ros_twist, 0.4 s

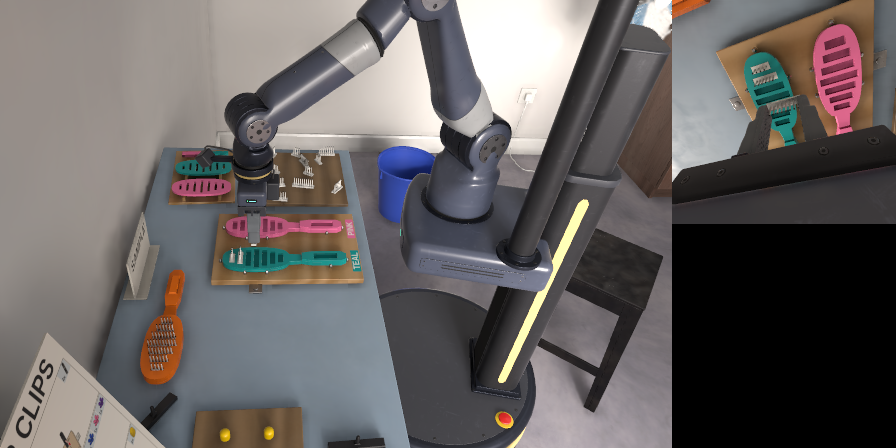R 452 273 78, 0 -1 -100, 23 -97 0, 34. Base. Camera 237 1003 717, 7 -77 -63, -99 -15 8

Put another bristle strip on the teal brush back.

twist: {linear: {x: 0.013, y: 0.042, z: -0.053}, angular: {x: 0.00, y: 0.01, z: 0.03}}
gripper: {position: 0.001}
cmd_vel: {linear: {x: 0.000, y: 0.000}, angular: {z: 0.000}}
